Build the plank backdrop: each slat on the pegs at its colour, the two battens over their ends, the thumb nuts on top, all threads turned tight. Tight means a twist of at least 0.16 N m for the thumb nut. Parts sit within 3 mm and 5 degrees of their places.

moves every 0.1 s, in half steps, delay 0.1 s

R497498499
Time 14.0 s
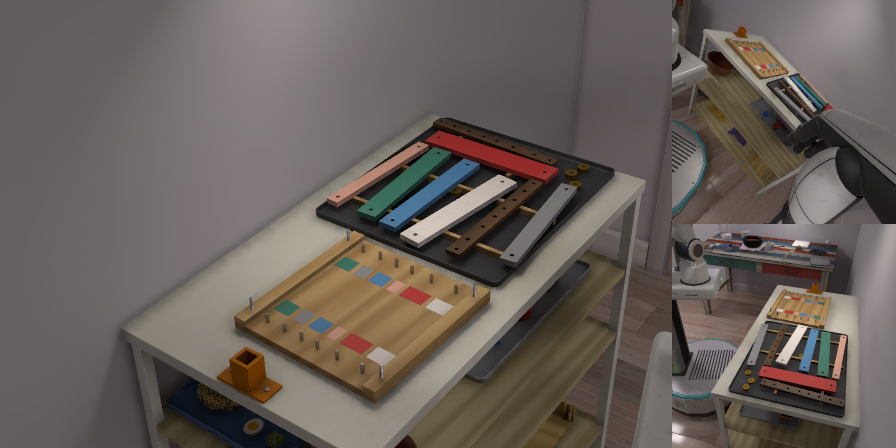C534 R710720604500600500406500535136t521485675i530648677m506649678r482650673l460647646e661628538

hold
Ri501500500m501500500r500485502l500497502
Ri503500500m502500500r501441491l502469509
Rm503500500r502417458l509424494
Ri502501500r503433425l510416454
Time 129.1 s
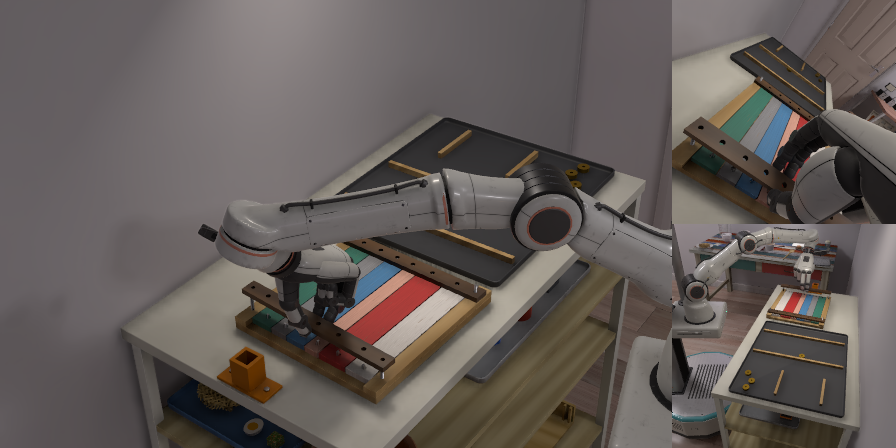C534 R480764575502600502564497577025t521544676i533591677m509590678r486561579l469559573e565697553

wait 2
R503498503
R504498505
hold
Rt499513496
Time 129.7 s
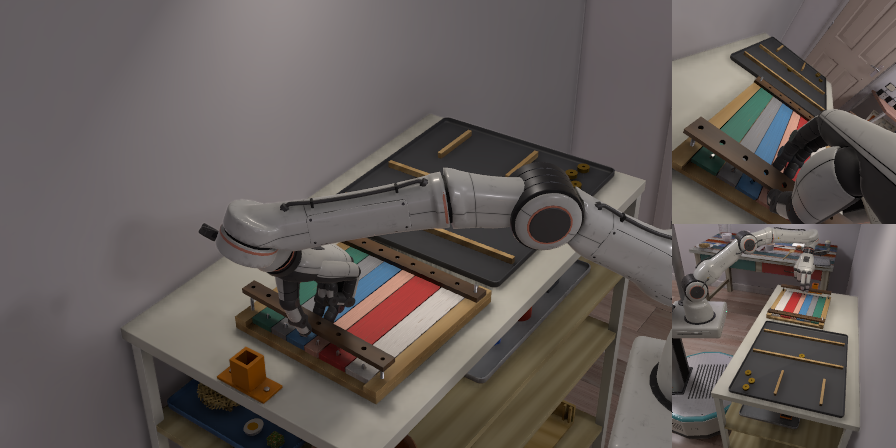C534 R480764576502600502564497577025t521544676i533591677m509590678r486561579l469559573e565696553

hold
hold
R499504503497498499500
R496508502497496497500
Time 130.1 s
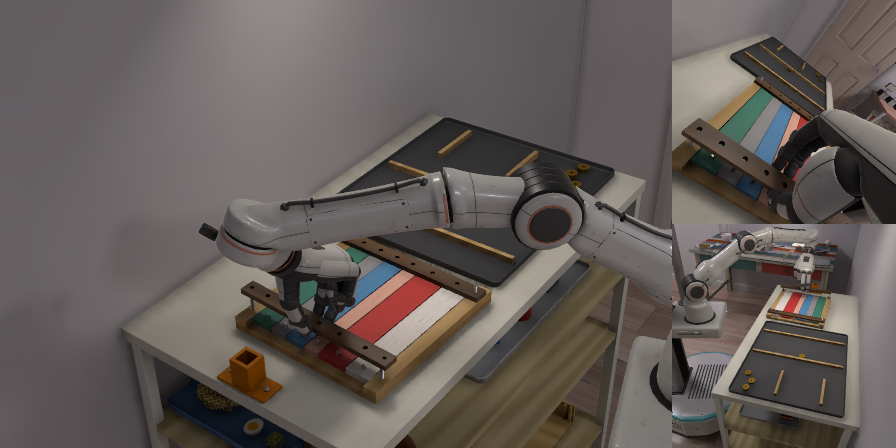C534 R480764576502600502564497577025t520544676i533590677m509591678r486561579l469559573e565696553

R498510501
R500508500
R503508501
R503510501
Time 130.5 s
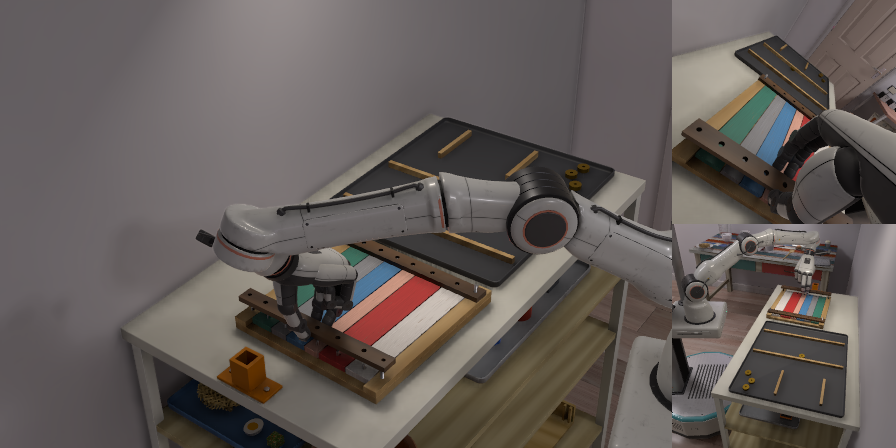C534 R479766576503600501563497578025t520544676i533590677m509591678r486561579l469559573e564698553

R503514501
R503518501t502513497i500495499m500493497
R503518501
R503516501
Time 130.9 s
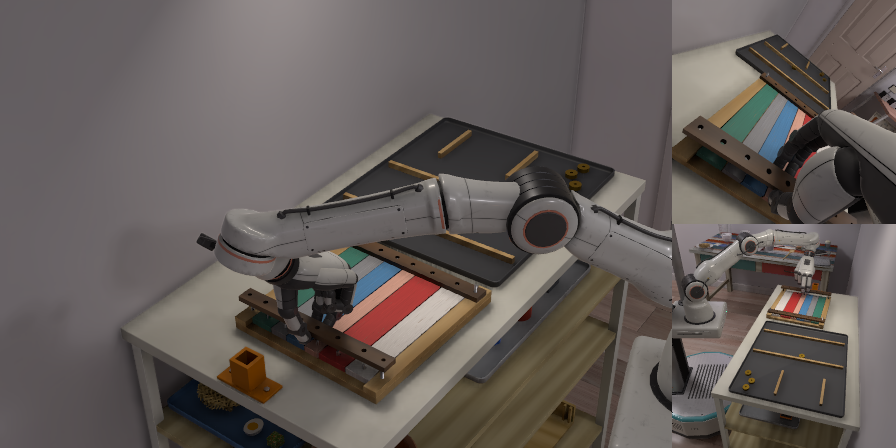C534 R479768576503600501563498578025t519544676i533590677m509590677r486561579l469559573e564698553

R503514501t502509498i499496499
R503508501500500500500i500496499m500498500
hold
Rt501503499m500498500
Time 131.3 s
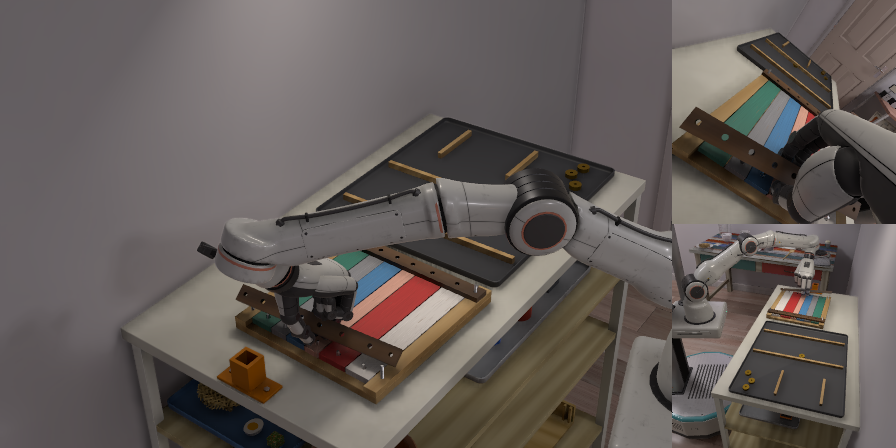C534 R479772576503600501563497578006t522557673i533584676m509583675r486561579l469559573e564699553

Rt501504499i500498500m500498500
hold
Rt500502500
Rt500499500i500501500m500501500
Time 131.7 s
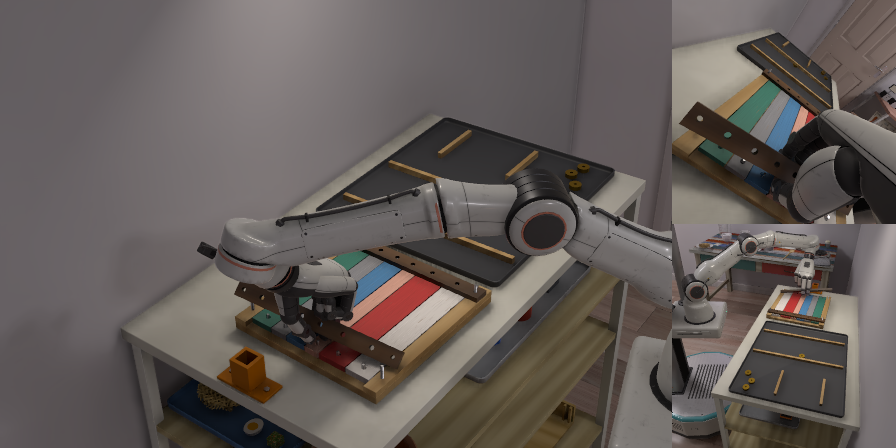C534 R479772576503600501563497578001t523559673i533582676m509581675r486561579l469559573e564699553

Rt500498500
Rt500497500i500502500m500502500
Rt500497500i500503500m500503500
Rt500497500i500503500m500503500
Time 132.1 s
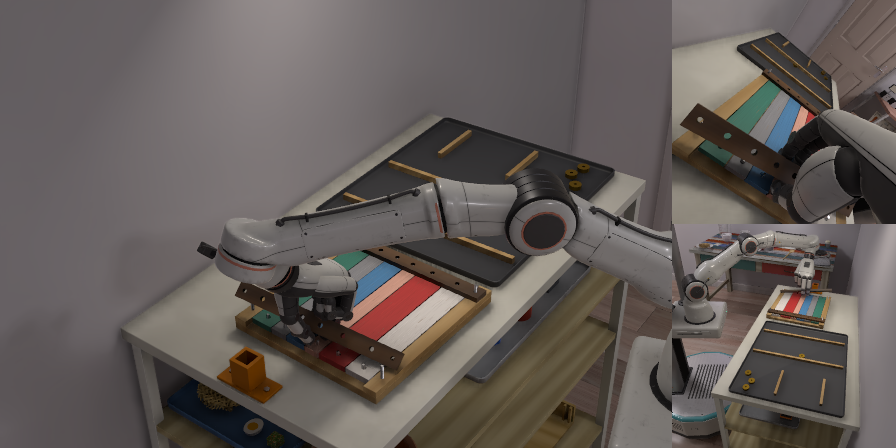C534 R479772576503600501563497578006t522556673i533584676m509583675r486561579l469559573e564699553

Rt500491501i500507500m500507500r500499502l500499502
Rt499484502i500509501m500509501r500500505l500500504
Rt499485503i500508502m500509502r500497508l501497507
Rm500506502r500498504l501499504
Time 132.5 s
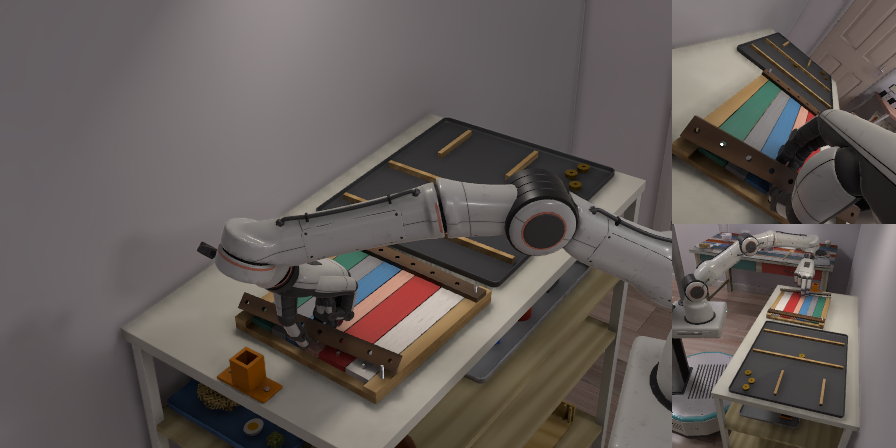C534 R479772576503600501563497578028t522543675i533593677m509592676r486561583l468559576e564699553

Rr500496506l501497505
Ri501502501r500498507l501498504
Ri501502500l501498504
Rl501500502
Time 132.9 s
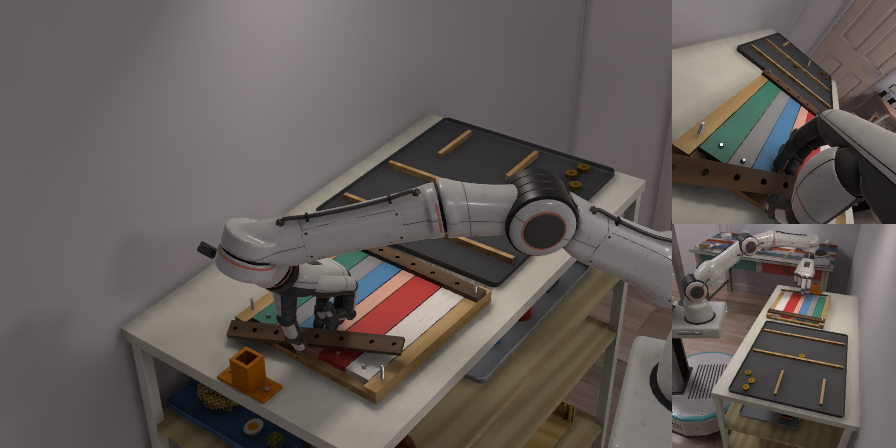C534 R479772576503600501563497578038t521537676i534595678m509596678r486556592l470555582e564699553

Ri500502500l500501502
hold
hold
R503500501501498497500
R503500501503494497500
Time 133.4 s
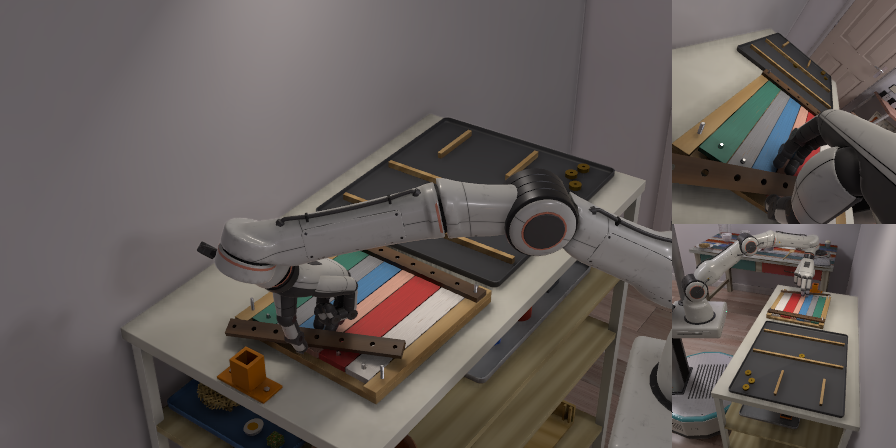C534 R479772576503600501563497578039t521536676i534596678m509596678r486557594l470556585e564699553

R502498499503492497500
R500498500502490495500
R499498498504488494500
R499496498507488495500i500499500
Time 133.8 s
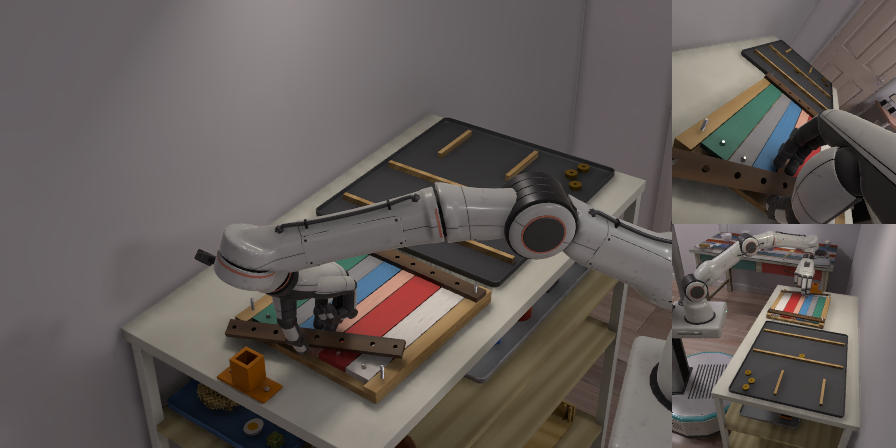C534 R479772576507600503558493581039t521536676i534597678m509596678r486557594l470556585e563700552

R501496497507490495500
R502498499504490494500
R500498500505490496500
R500498500505488496500
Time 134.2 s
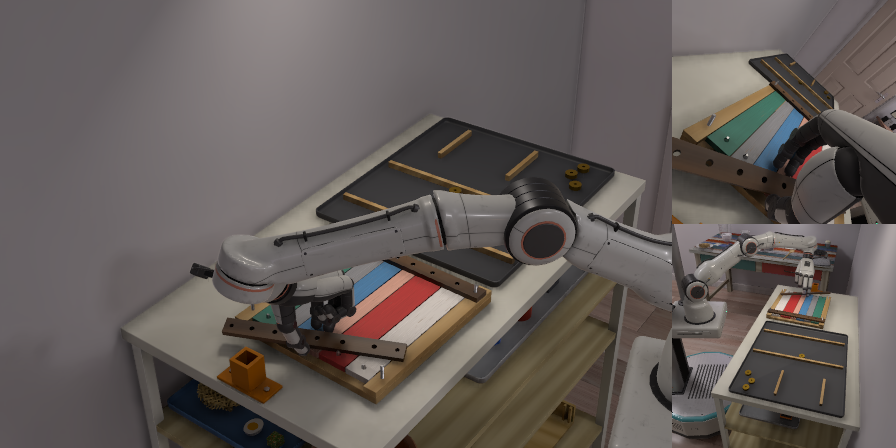C534 R479771576511599508550487586038t521537676i534596678m509596678r486557594l470556585e563701550

R501498497507488495500
R501498497507490495500
R501498497507490495500
R502498499507488495500
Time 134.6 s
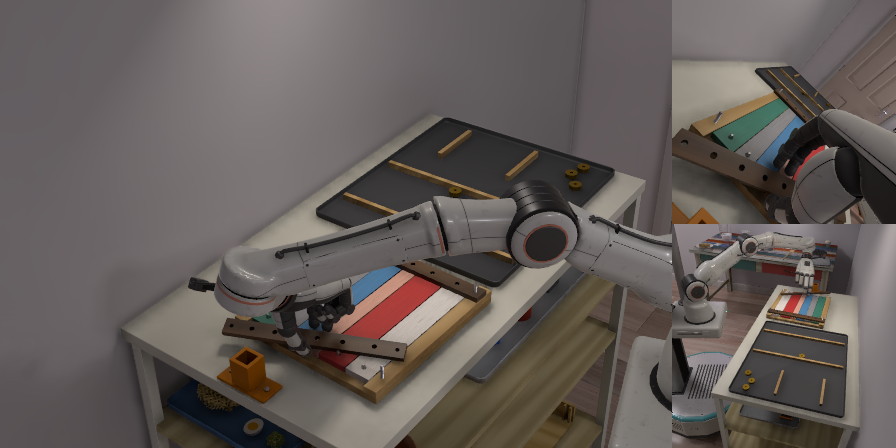C534 R479771575514598514541481589038t521537676i534596678m509596678r486557594l470556585e563701548

R502498499505488496500
R500498500505490496500
R501498497506492498500
R501498497506492498500
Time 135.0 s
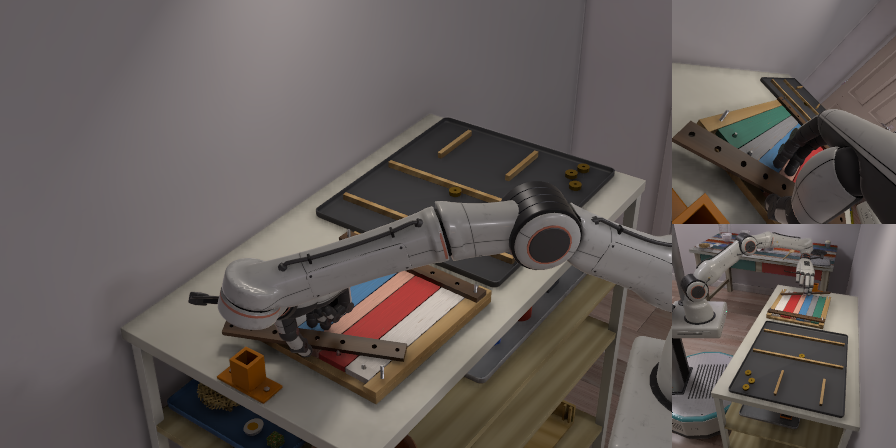C534 R479771575516597519533476591038t521537676i534596678m509596678r486557594l470556585e563701547

R502496499504494498500
R503498501502496499500
R503498501
hold
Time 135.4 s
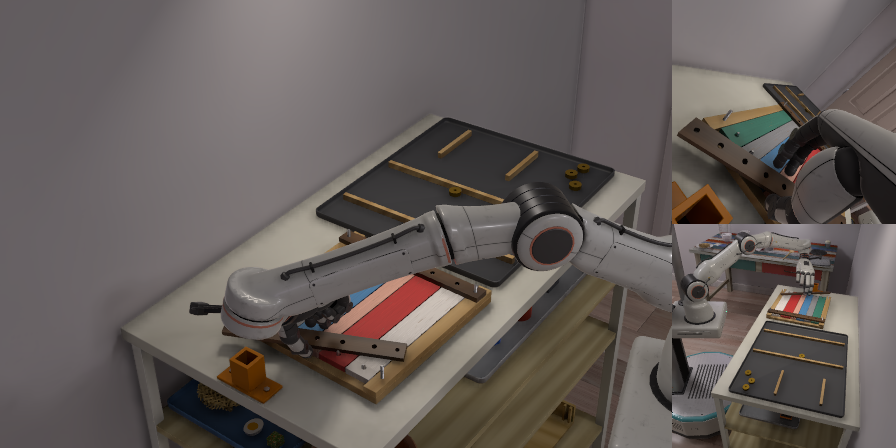C534 R479771575517596523528473592038t521537676i534596678m509596678r486557594l470556585e564700546

hold
hold
R503498501501498502500
R504500500502496506500
R506500500503494507500
